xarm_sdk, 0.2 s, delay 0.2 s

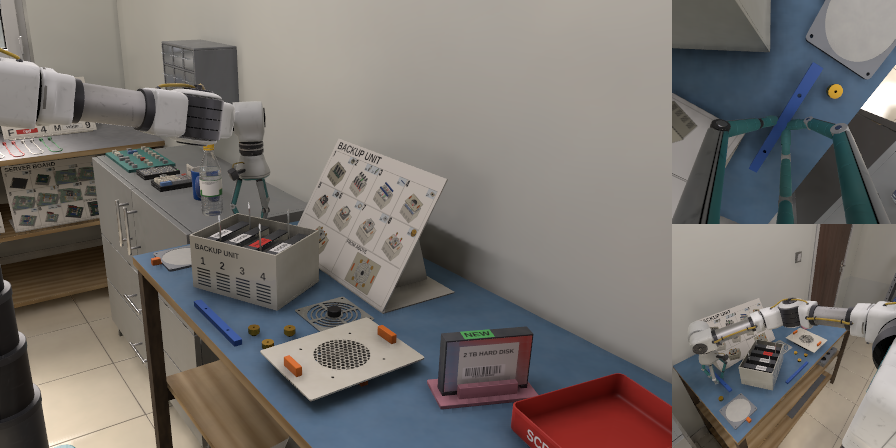R 642 73 858, 0 -4 -100, -1 100 -4, 11, tips 0 -17 199, 6 7 197, -6 7 197. Base. Camera -35 -1371 1463, 50 79 -35, 85 -53 1
arm.set_servo_cartesian([642.1, 73.3, 857.6, -177.6, 0.1, -179.4])
arm.set_gripper_position(52)
arm.move_thumb(0.0, -17.1, 199.2)
arm.move_index(5.7, 7.0, 197.0)
arm.move_middle(-5.8, 6.9, 196.9)
base.move(0.0, 0.0, 0.0)

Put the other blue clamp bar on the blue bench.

arm.set_servo_cartesian([643.1, 75.4, 832.4, -177.5, 0.4, -179.1])
arm.set_gripper_position(0)
arm.move_thumb(0.0, -6.0, 195.2)
arm.move_index(1.6, 0.0, 194.0)
arm.move_middle(-0.9, 0.0, 194.2)
